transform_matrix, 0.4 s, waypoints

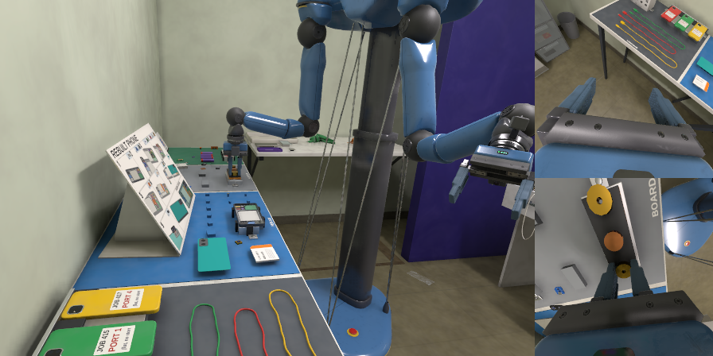R 362 -325 51, 0 0 -100, -81 58 0, 25. L 441 576 223, 76 5 -64, 7 -100 0, 94. Base. Camera 1156 746 438, -64 -71 -29, -75 66 4
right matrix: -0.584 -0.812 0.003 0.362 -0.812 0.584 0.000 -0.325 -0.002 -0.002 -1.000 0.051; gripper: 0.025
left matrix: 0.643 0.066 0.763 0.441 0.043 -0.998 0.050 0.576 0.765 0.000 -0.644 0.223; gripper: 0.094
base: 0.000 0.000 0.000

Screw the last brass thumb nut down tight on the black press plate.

right matrix: -0.994 -0.105 0.002 0.362 -0.105 0.994 -0.002 -0.325 -0.002 -0.002 -1.000 0.051; gripper: 0.000
left matrix: 0.643 0.066 0.763 0.441 0.042 -0.998 0.050 0.576 0.765 0.000 -0.644 0.223
base: 0.000 -0.001 0.000
